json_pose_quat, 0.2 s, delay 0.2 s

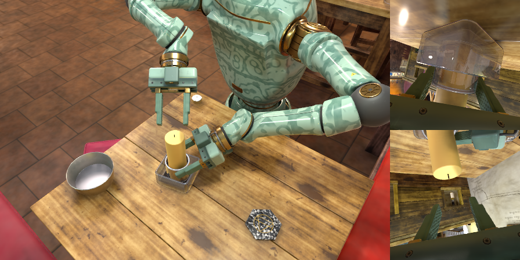R 625 219 228, 55 63 -55, -75 66 0, 50. L 625 217 63, 84 -36 -41, 40 92 0, 67. Camera 878 628 690, -42 -55 -72, -77 63 -2
{"right": {"position": [0.625, 0.219, 0.228], "rotation": [0.431, -0.364, 0.802, 0.196], "gripper": 0.050}, "left": {"position": [0.625, 0.217, 0.063], "rotation": [0.531, 0.169, 0.823, -0.111], "gripper": 0.067}}

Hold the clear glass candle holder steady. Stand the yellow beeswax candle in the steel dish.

{"right": {"position": [0.629, 0.223, 0.202], "rotation": [0.433, -0.406, 0.772, 0.227], "gripper": 0.060}, "left": {"position": [0.625, 0.217, 0.064], "rotation": [0.532, 0.169, 0.822, -0.110], "gripper": 0.057}}
